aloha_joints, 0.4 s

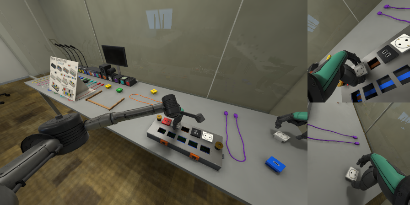R joints 82 73 -80 47 125 -63 -67, 524 -601 865, 0 0 -100, 87 49 0, 55, tips 15 12 124, 24 82 125, 7 82 125, -10 40 66, -22 39 59. L joints 76 19 -78 96 39 -75 53, 530 -69 861, 1 3 -100, -92 39 0, 40, tips 16 -20 124, 24 -75 126, 7 -75 125, -10 -44 56, -22 -42 50. Torso joints 219. Base. Head 5 29. Camera 159 9 1282, 79 8 -61, 9 -100 -1
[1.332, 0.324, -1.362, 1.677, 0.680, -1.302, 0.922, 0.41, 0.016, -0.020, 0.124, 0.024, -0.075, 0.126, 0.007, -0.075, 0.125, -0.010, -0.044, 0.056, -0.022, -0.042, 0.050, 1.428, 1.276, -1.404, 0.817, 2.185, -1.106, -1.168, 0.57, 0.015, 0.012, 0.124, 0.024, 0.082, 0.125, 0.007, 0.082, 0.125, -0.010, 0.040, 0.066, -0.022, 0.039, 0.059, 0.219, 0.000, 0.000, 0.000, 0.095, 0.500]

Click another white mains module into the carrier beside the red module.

[1.330, 0.325, -1.363, 1.677, 0.679, -1.300, 0.922, 0.45, 0.016, -0.018, 0.124, 0.024, -0.077, 0.125, 0.006, -0.077, 0.125, -0.010, -0.044, 0.056, -0.022, -0.042, 0.050, 1.352, 1.238, -1.391, 0.767, 2.231, -1.065, -1.225, 0.58, 0.015, 0.012, 0.124, 0.024, 0.082, 0.126, 0.007, 0.082, 0.125, -0.010, 0.040, 0.066, -0.021, 0.039, 0.059, 0.219, 0.000, 0.000, 0.000, 0.095, 0.500]
